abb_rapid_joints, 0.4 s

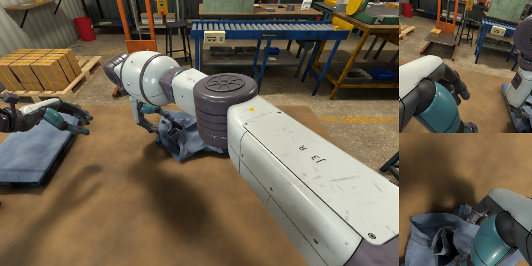R joints 110 -15 -96 34 76 -97 -41, 811 136 94, 1 -84 -54, 0 54 -84, 45, tips 21 26 153, 30 93 155, 6 90 155. L joints 44 76 -21 111 75 -37 58, 716 389 171, 20 -65 -73, -95 -30 0, 45, tips 21 -25 153, 30 -91 155, 6 -91 155. Torso joints 433. Base. Head 0 43. Camera 221 0 592, 73 0 -68, 0 -100 0
T_ROB_R: MoveAbsJ [110.5,-15.5,-96.2,33.8,76.3,-97.4,-40.8], vmax, fine, tool0;
T_ROB_R: g_MoveTo 45.5;
T_ROB_R: Set_thumb [21.4,25.8,153.0];
T_ROB_R: Set_index [29.6,92.8,154.5];
T_ROB_R: Set_middle [5.7,90.4,154.8];
T_ROB_L: MoveAbsJ [44.5,75.8,-21.4,111.0,74.9,-37.0,58.5], vmax, fine, tool0;
T_ROB_L: g_MoveTo 45.3;
T_ROB_L: Set_thumb [21.0,-25.2,153.3];
T_ROB_L: Set_index [30.0,-90.9,154.8];
T_ROB_L: Set_middle [5.8,-90.8,154.6];
Set_torso [433.0];
Set_base [0.0,0.0,0.0];
Set_head [0.0,43.0];

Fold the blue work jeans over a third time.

T_ROB_R: MoveAbsJ [110.4,-17.9,-94.6,30.5,76.6,-96.5,-41.8], vmax, fine, tool0;
T_ROB_R: g_MoveTo 44.2;
T_ROB_R: Set_thumb [21.1,25.3,153.1];
T_ROB_R: Set_index [29.6,89.7,154.5];
T_ROB_L: MoveAbsJ [44.4,75.9,-21.4,111.0,75.1,-36.8,58.4], vmax, fine, tool0;
T_ROB_L: g_MoveTo 45.4;
T_ROB_L: Set_thumb [20.9,-25.3,153.3];
T_ROB_L: Set_index [30.0,-90.7,154.8];
T_ROB_L: Set_middle [5.9,-90.6,154.3];
